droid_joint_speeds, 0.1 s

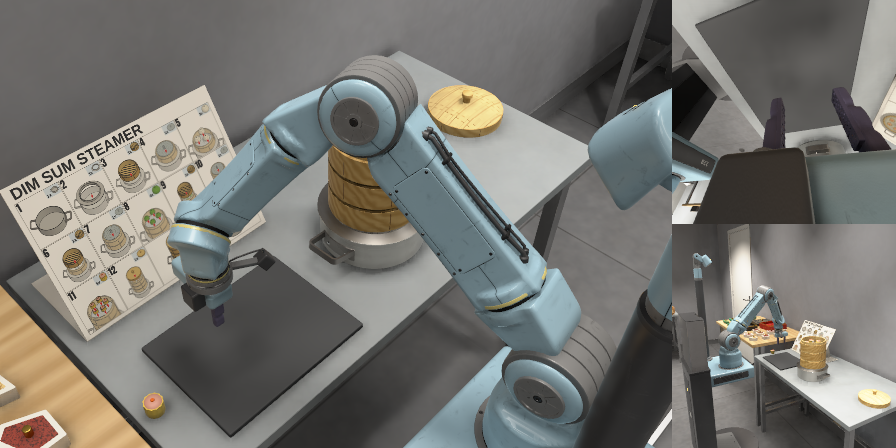R joints -8 42 20 104 -33 43 -58, 533 191 137, 0 1 -100, 100 -5 0, 48. Torso joints 535. Base. Camera -120 596 1085, 49 -51 -70, -72 -70 1

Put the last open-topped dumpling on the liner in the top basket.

[-0.44, 0.34, -0.08, -0.26, -0.06, -0.08, 0.32, 0.33, 0.000, 0.000, 0.000, 0.00]
